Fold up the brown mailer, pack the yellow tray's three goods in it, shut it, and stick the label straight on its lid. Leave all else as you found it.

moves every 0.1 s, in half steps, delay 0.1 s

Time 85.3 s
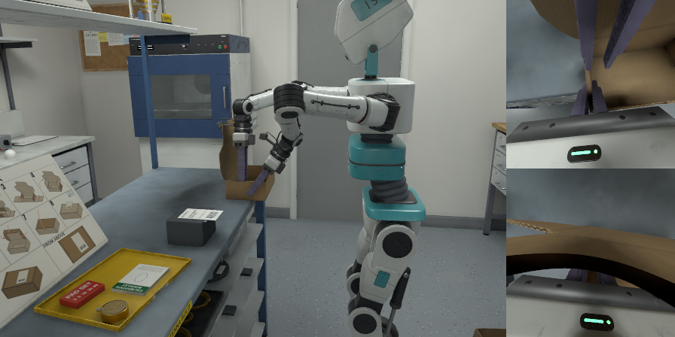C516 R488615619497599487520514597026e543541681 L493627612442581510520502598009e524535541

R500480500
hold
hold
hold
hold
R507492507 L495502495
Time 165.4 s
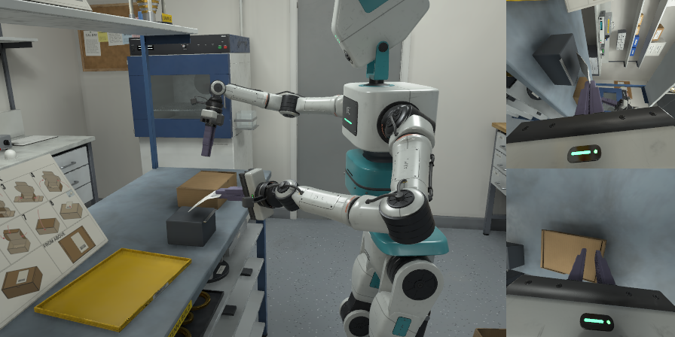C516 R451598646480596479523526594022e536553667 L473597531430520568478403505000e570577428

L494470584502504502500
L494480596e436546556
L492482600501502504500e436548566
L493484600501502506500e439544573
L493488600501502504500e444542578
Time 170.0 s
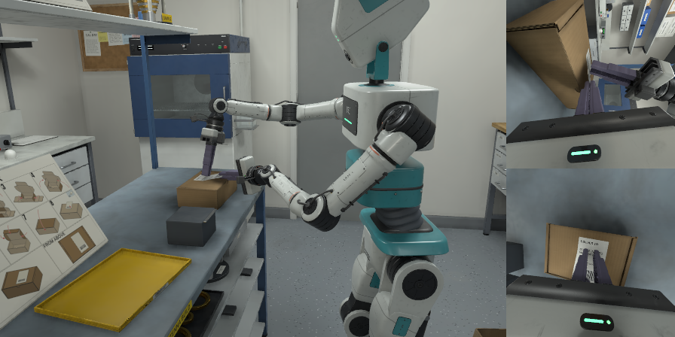C516 R452613628479595479523526594014e536562665 L467611624432518571480402505000e543606507

R504518499 L498498500500500500500
hold
hold
L498498500500500502510
L498498500500500502509
hold
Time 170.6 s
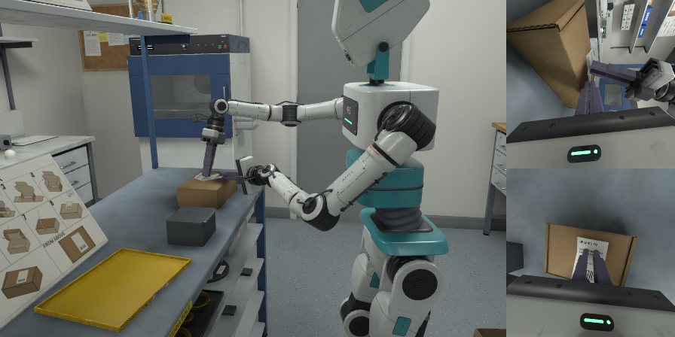C516 R452613628479595479523526594013e537562665 L468612624433518572479402506000e542605507

hold
L500502500
hold
hold
L503500496500502498500
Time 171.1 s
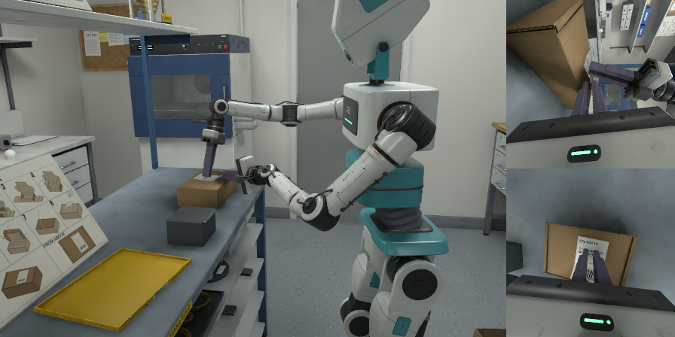C516 R453614628479595479523526594013e537562665 L467611624432518572480402506009e542605507

L506500491500504498500
L507500481498508498500
L511498473499512496500
L506498464499514496500
R502512498 L503498460499516496500
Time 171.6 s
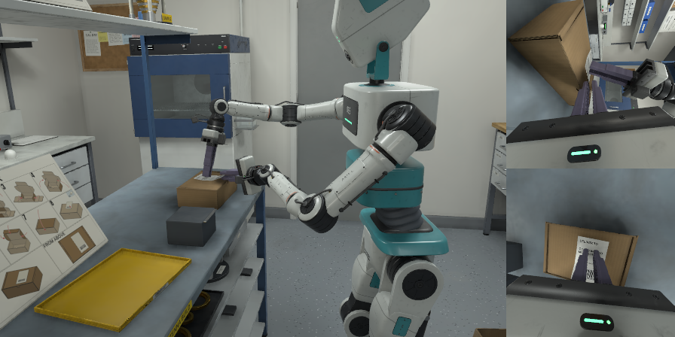C516 R453614628479595479523526594013e537562665 L469611620437519575479403507009e539603500

R502508498 L493496454499518496500
R504502499 L486494451498520498500
R511492496 L474486449498522498500
R519484493 L464480447498520498500
R528486492 L450472445498520498500
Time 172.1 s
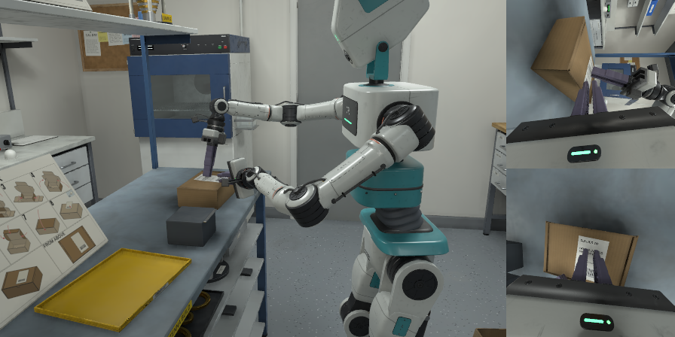C516 R454613627480596479523526594014e537562666 L467609608451522584477403512009e529589482

R532496493e517496521 L442468446500520498500
R523510494 L436462447500518498500
R513518496 L441466452498516498500e477400516
R506518499 L457472465498512500500e489438514
R502510500 L475484480498510500500e496468513
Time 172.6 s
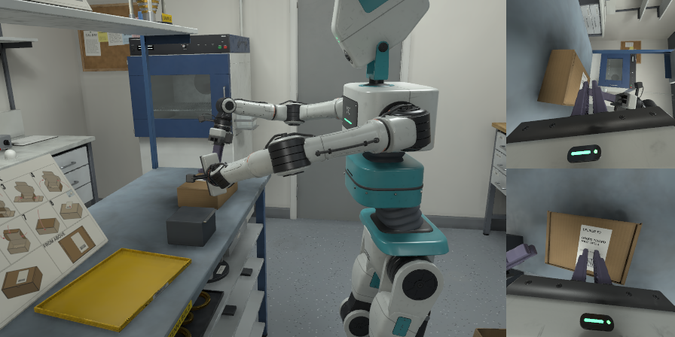C516 R460613625480596479523526594014e541562670 L452600593466523591478404516009e519557478

R504500499 L487494492
R511490498 L496500497
R521486493
R530486491
R530500493
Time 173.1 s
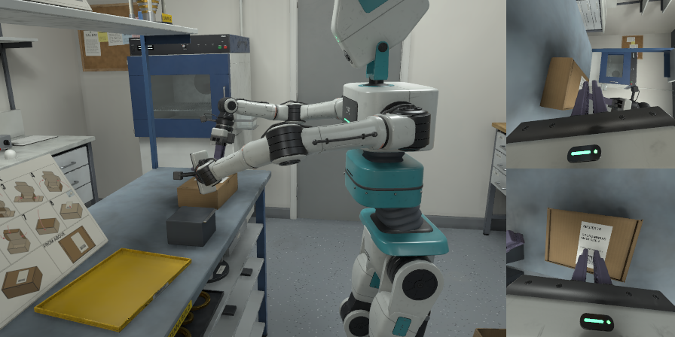C516 R462612625480596478523526594014e542562671 L448598590470523593479404518009e518553479

R523512496
R512520498
R504518499
R498504498
R498492500
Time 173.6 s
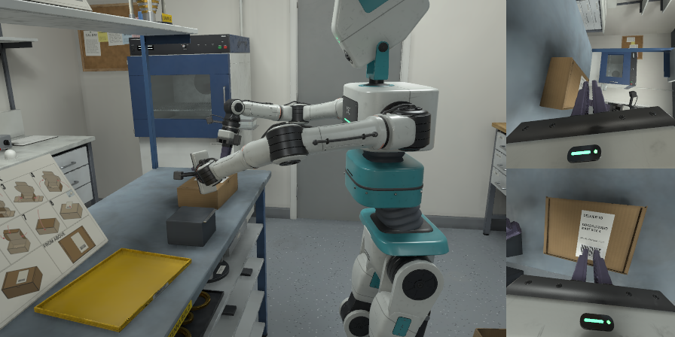C516 R468614624480596479523526594014e546563674 L448598590470523593479404518009e518553479

R497470508
R495448517
R495436530
R494436534
R495450528
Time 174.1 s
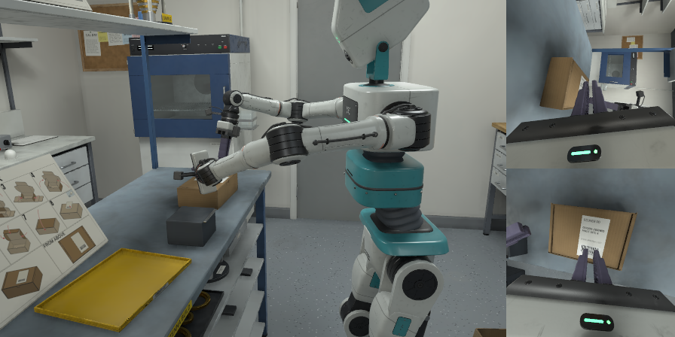C516 R467606626480596478523526594014e545560674 L448598590470523593479404518009e518553479

R497466518
R498482510
hold
hold
hold
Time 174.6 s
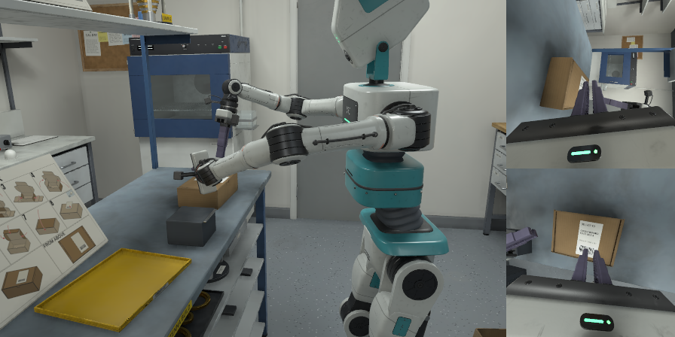C516 R466596632480596478523526594014e544556674 L448598590470523593479404518009e518553479

hold
hold
L500500502
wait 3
R505494507500500500540 L501496494500500500540
R513486516500500500540 L502492486500500500540
R525472531500500500540 L504484474500500500540
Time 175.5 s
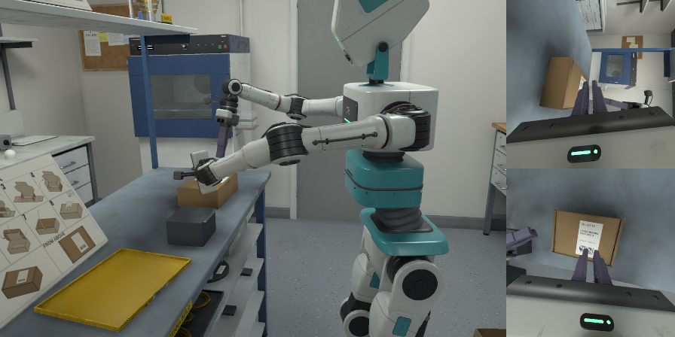C516 R466596632480596478523526594014e545556675 L448598590470523593479404518009e518553479

R534462542500500500540 L506476466500500500540
R538456549500500500529e534478528 L507472461500500500538
R540456551e538474529 L507472459
R540456549e535480524 L509472461
R537460545 L508474465
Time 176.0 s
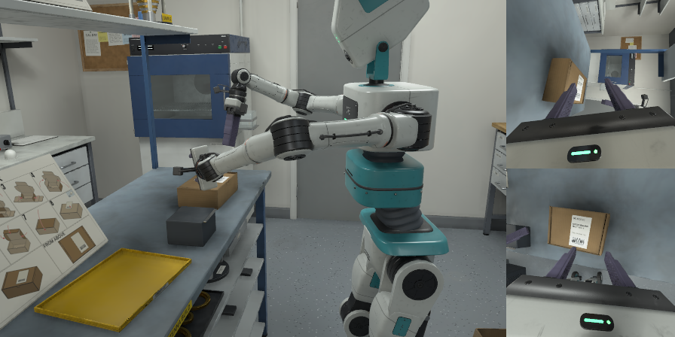C516 R475586643480596479523526594070e553552681 L450591581470523592479404517070e520547470

R527470533 L505480472
R517482521 L503488482
R508492512 L501494492
hold
hold
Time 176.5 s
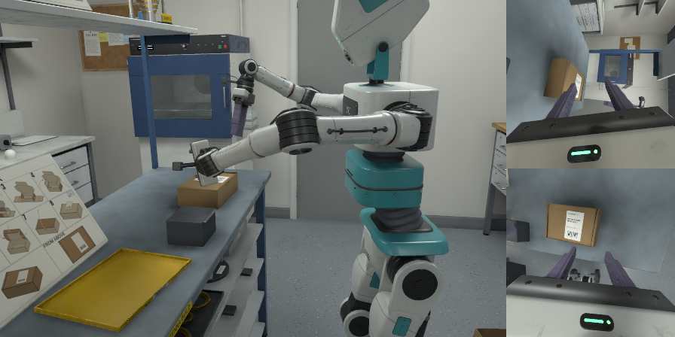C516 R482579651480596479523526594070e559550685 L451587574470523592479404518070e523543465

hold
hold
hold
hold
hold
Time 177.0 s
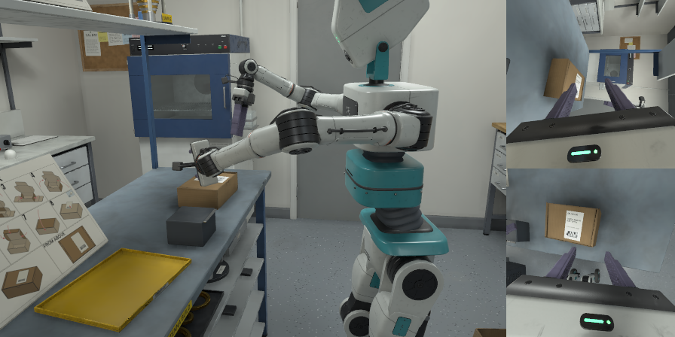C516 R482579651480596479523526594070e559550685 L451587574470523593479404518070e523543465

hold
hold
hold
hold
hold
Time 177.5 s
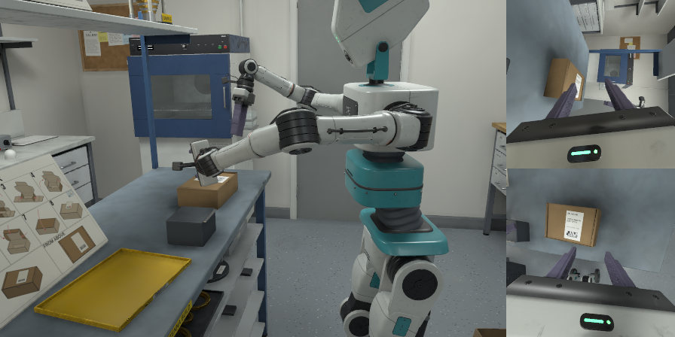C516 R482579651480596479523526594070e559550685 L451587575470523593479404518070e523543465

done
